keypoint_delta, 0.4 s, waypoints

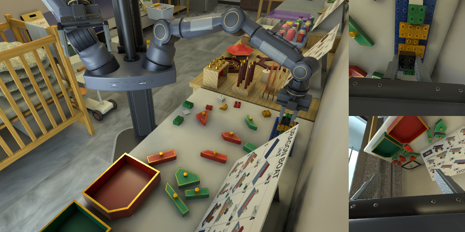R -262 255 641, 17 77 -61, 96 0 27, 110. L 427 591 693, -1 100 0, 87 1 -49, 30. Base. Camera 692, -2 63 78, 100 3 0

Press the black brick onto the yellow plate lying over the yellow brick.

R499499499500502502500502502 L510510498476500515528501485 B500500500
